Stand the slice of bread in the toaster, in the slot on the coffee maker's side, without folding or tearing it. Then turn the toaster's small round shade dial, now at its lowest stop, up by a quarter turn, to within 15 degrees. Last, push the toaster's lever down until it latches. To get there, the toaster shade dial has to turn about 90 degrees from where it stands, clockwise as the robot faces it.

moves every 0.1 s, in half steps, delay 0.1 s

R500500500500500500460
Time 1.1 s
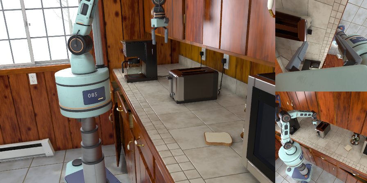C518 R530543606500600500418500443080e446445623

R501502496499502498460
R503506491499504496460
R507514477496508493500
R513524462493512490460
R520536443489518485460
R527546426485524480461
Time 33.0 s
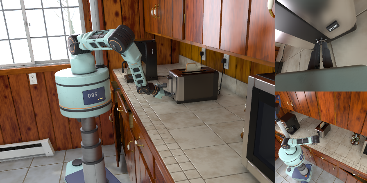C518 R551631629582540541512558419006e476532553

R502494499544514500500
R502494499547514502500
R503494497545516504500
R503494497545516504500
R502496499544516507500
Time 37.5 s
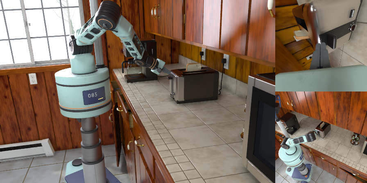C518 R551596628582553522449585486000e465501554

hold
hold
hold
R497500503
R498500501
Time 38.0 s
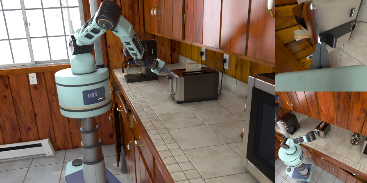C518 R551596628582553522449585486000e465501554

R498500501
hold
hold
R498510501
R499520503
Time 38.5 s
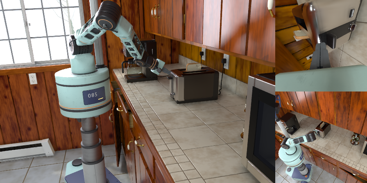C518 R551596628582553522449585486000e465502554

R499536503
R501546502
R498554501
R500556500
R500556500
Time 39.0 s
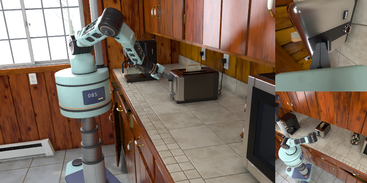C518 R551606628582553522449585486000e468511552

R500552500
R500546500
R500540500
R500532500
R500526500
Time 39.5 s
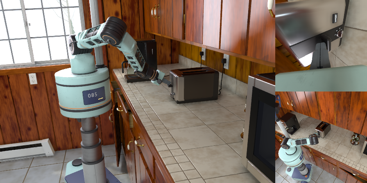C518 R551614628582552522449585486000e470520551

R500518500
R500518500
hold
hold
R500506500
R498496501
